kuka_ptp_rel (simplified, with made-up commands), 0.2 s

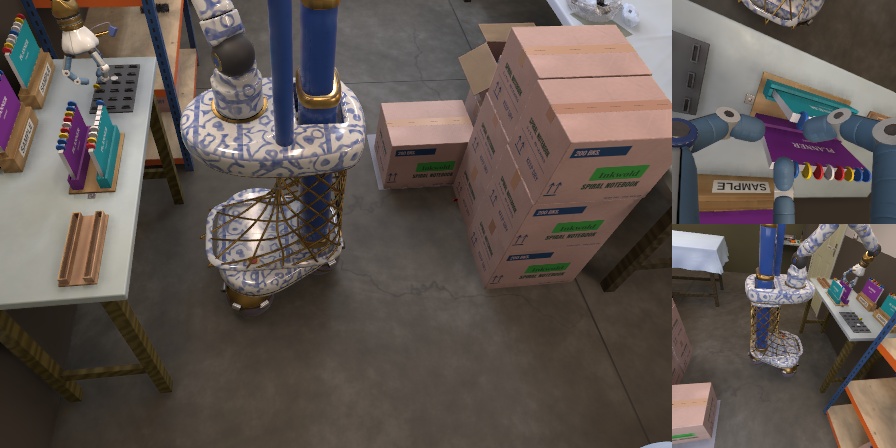R joints 56 31 52 106 -12 64 -82, 445 -56 960, -14 25 -96, 16 96 22, 35, tips 0 -26 132, 22 13 133, -23 13 132. Torso joints 514. Base. Camera -21 1178 1915, -12 -58 -80, -99 12 6

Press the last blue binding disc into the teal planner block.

PTP_REL {A1 -1.32, A2 -4.28, A3 0.42, A4 3.62, A5 -3.15, A6 -4.19, A7 0.83}
GRIP(34.9)
